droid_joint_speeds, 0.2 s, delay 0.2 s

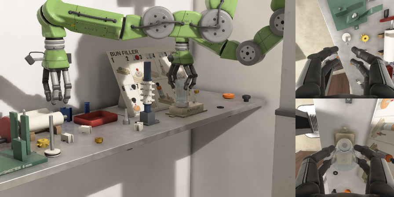R joints -9 -11 45 81 115 154 125, 463 -137 124, 0 0 -100, 100 -2 0, 46, tips 19 -32 146, 18 31 147, -18 31 146, -18 -32 146. L joints 42 13 68 20 135 127 -109, 466 544 182, 0 0 -100, 93 -38 0, 32, tips 18 24 146, 18 -24 147, -18 -24 147, -18 24 147. Torso joints 836. Base. Camera -594 1458 466, 60 -77 -20, -79 -61 0

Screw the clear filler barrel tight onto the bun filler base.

[-0.01, -0.20, 0.39, -0.29, 0.20, -0.25, -1.90, 0.56, 0.000, 0.000, 0.000, 0.000, 0.000, 0.000, 0.000, 0.000, 0.000, 0.000, 0.000, 0.000, 0.00, 0.00, 0.00, 0.00, 0.00, 0.00, 0.00, 0.75, 0.000, 0.000, 0.000, 0.000, 0.000, 0.000, 0.000, 0.000, 0.000, 0.000, 0.000, 0.000, 0.000, 0.000, 0.000, 0.00]
